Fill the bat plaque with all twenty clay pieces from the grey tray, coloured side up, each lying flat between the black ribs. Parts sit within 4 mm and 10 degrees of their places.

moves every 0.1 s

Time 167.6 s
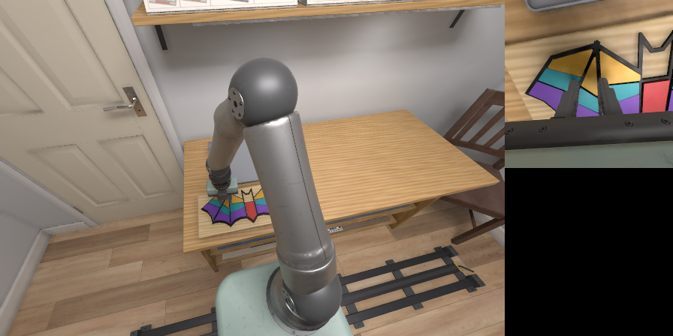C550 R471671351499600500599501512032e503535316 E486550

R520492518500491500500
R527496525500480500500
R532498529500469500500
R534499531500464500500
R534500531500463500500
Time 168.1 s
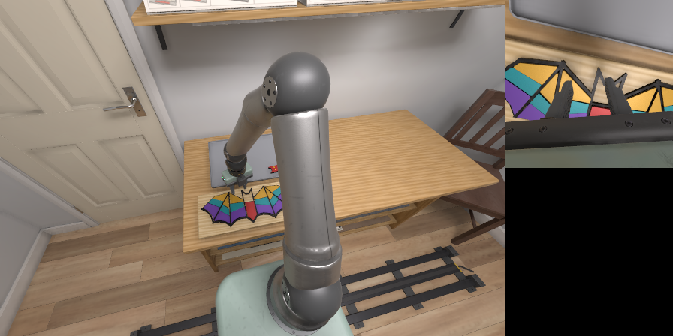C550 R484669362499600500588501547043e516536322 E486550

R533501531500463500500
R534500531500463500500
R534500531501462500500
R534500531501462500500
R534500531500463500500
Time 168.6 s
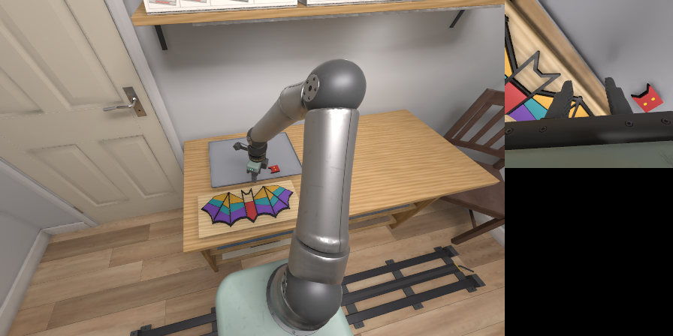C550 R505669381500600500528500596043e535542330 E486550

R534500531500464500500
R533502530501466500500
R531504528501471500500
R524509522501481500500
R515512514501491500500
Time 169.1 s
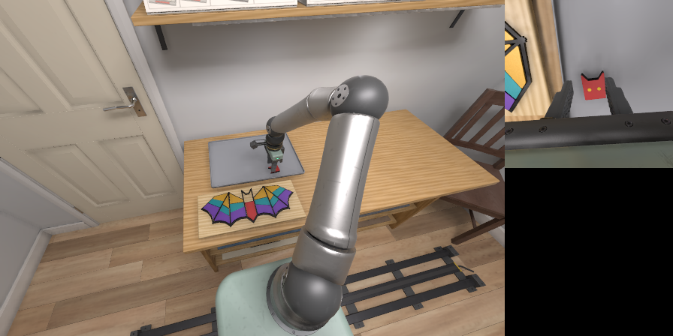C550 R521670395500600500475500597043e551551336 E486550

R507508507
hold
hold
hold
hold
R499507499
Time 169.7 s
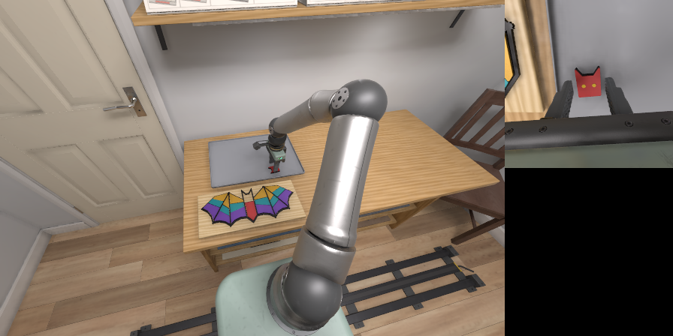C550 R524673398500600500471499596043e552553337 E486550

R499513499
R500512500e502508506
R501507500e503506504
hold
hold
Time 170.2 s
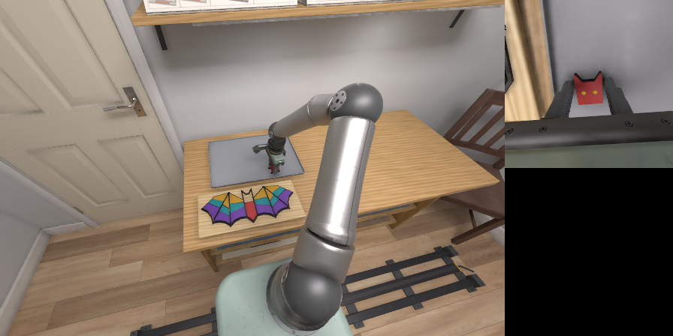C550 R524678398500600500471500596043e552556339 E486550

R499500500500500500460
R500500500500500500460
R500500500500500500464
hold
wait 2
R500491500
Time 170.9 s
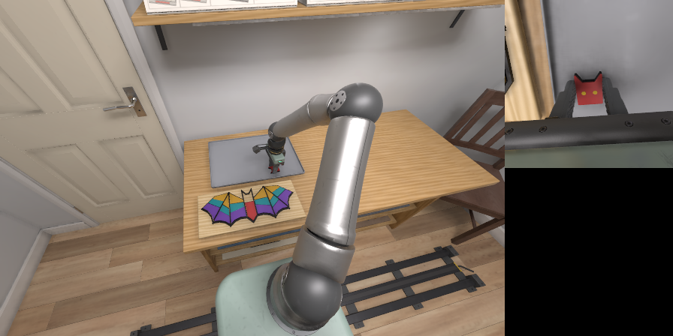C550 R524678398500600500471500596035e552556339 E486550

R499483498500501500500
R493480490500509500500
R486483483499518500500
R481488477499527500500
R479494474500534500500
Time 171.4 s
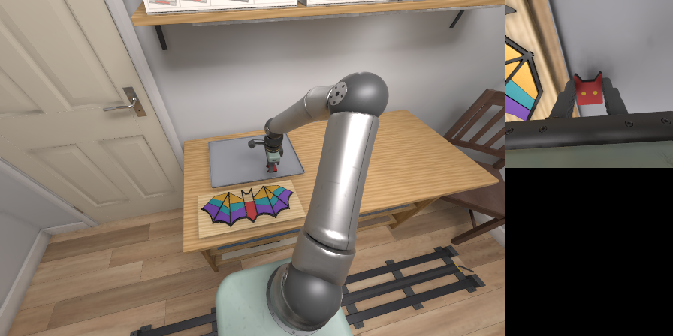C550 R520670393500600500490500599035e547547333 E486550

R479498473500537500500
R479499473500538500500
R479500473499538500500
R479500473499538500500
R479500474500538500500
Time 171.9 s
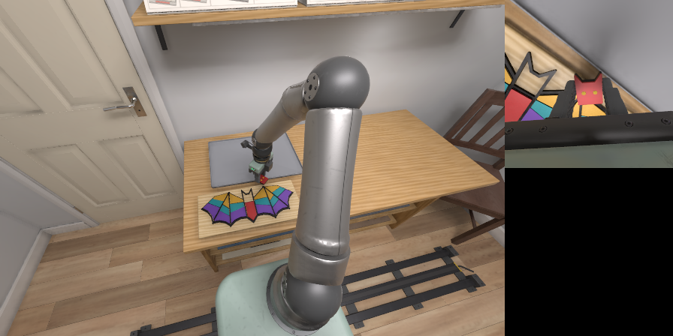C550 R507669376500600500564500577035e531539326 E486550

R479500473500538500500
R478501473500537500500
R479503474500534500500
R483506477499523500500
R487507483499512500500
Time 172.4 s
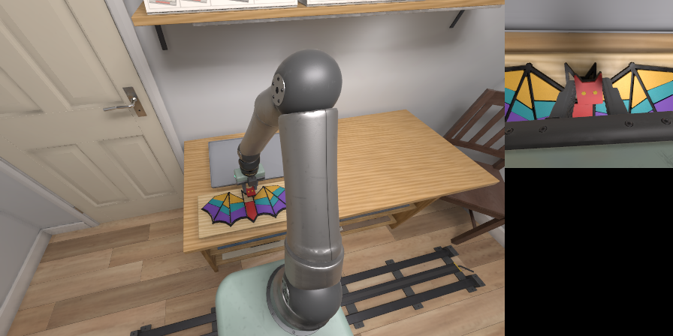C550 R495670362500600500597500525035e517535320 E486550

R493505492500505500500
R498502497
hold
hold
hold
R500502501
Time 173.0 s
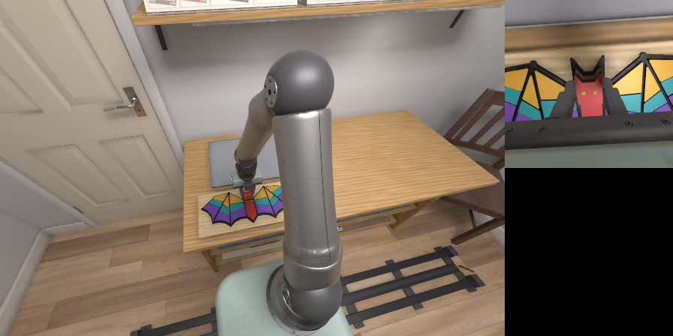C550 R493671360500600500598500521035e515535319 E486550

R500505501
R500507500
R500508500
R500507500
R500504500
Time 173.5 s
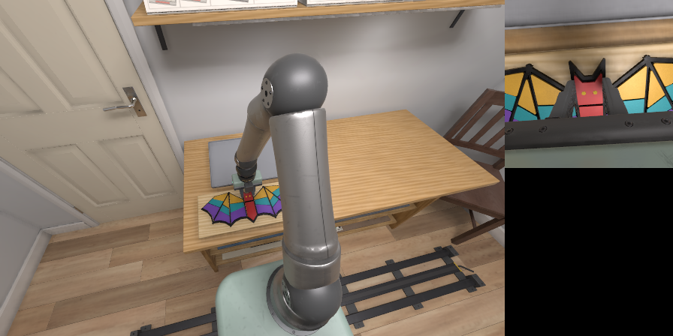C550 R494675360500600500598500521035e514537322 E486550

R500502500
hold
hold
R500500500500500500510
R500500500500500500505
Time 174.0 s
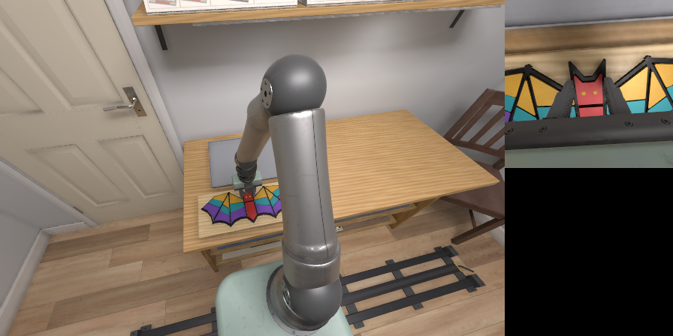C550 R494675360500600500598500521045e514537322 E486550

hold
hold
R500495500
R500486500
R500475499500500500540
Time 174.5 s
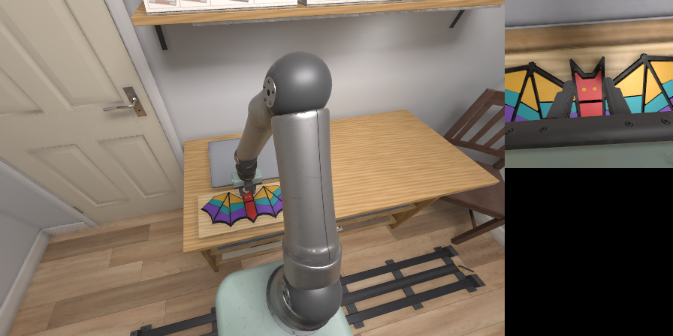C550 R494671360500600500598500521041e515535320 E486550

R500466499500500500540
R500457499500499500540
R500449498500499500529
R501444496500498500500
R500443492499498500500
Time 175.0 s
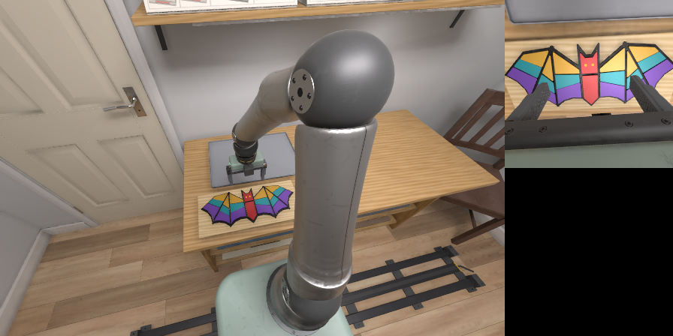C550 R494644359500600501597500523110e521524301 E486550

R500449485499498500500
R500460474
R501475468499499500500
R501490469
R500499477
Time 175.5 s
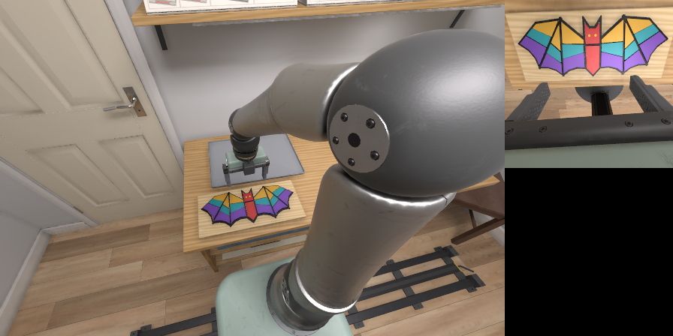C550 R494629344500600500597500525110e524519278 E486550

hold
hold
R500500500
hold
hold
